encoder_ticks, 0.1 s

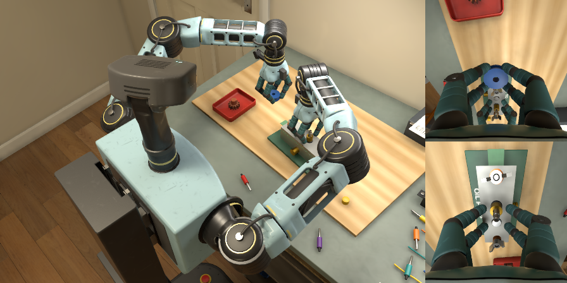R joints 105 8 -107 70 -70 81 63, 525 -4 96, 0 0 -100, -100 9 0, 30, tips 19 -23 131, 19 24 131, -19 23 131, -19 -23 131. L joints 113 30 -109 81 -70 86 42, 535 147 149, 1 0 -100, 100 -9 1, 17, tips 19 16 131, 19 -17 130, -19 -18 130, -19 17 131. Torso joints 660. Base. Camera -168 -531 1033, 37 56 -75, 77 -63 -9
3247,2137,827,2840,1247,2974,2764,30,19,-23,131,19,24,131,-19,23,131,-19,-23,131,3337,2393,809,2974,1255,3032,2525,17,19,16,131,19,-17,130,-19,-18,130,-19,17,131,660,0,0,2048

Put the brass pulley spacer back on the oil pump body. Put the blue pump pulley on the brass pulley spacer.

3259,2137,835,2834,1254,2989,2761,30,19,-23,131,19,23,131,-19,22,131,-19,-23,131,3338,2393,809,2974,1255,3032,2525,2,19,14,130,19,-11,128,-19,-12,128,-19,10,129,660,0,0,2048
